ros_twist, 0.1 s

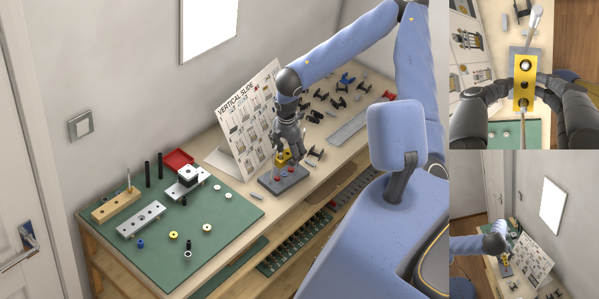R 554 -334 979, -3 -17 -98, -100 9 2, 34, tips 0 -28 176, 15 28 178, -15 28 178. Base. Camera -219 916 2334, 47 -56 -68, -73 -69 6

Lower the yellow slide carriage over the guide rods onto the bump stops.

twist: {linear: {x: -0.008, y: 0.005, z: -0.128}, angular: {x: 0.00, y: 0.00, z: 0.00}}
gripper: {position: 0.019}
thumb: {thumb_x: 0.000, thumb_y: 0.000, thumb_z: 0.000}
index: {index_x: 0.000, index_y: 0.000, index_z: 0.000}
middle: {middle_x: 0.000, middle_y: 0.000, middle_z: 0.000}
cmd_vel: {linear: {x: 0.000, y: 0.000}, angular: {z: 0.00}}
